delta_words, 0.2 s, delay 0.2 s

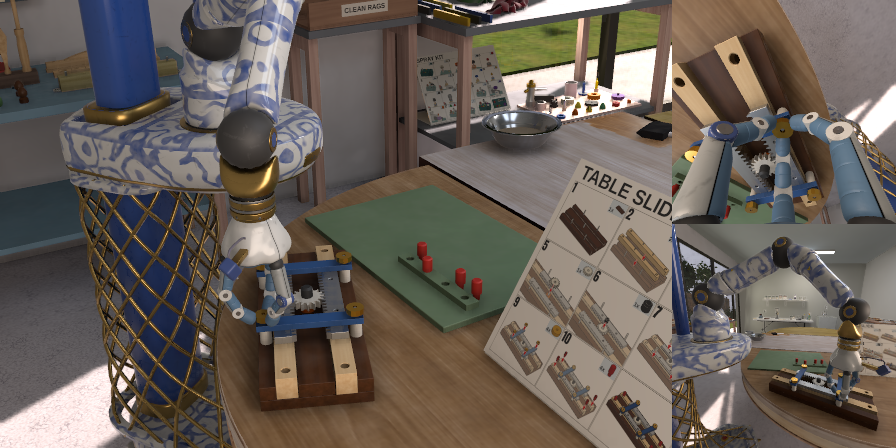R -127 581 963, -1 100 1, -70 -1 71, 18, tips 0 -18 145, 15 8 145, -15 7 146. Base. Camera 1426, -2 42 91, 100 4 0

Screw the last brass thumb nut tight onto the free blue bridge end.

R left 1 cw 47 close 15t500515493i488490493m515489491 B500500500
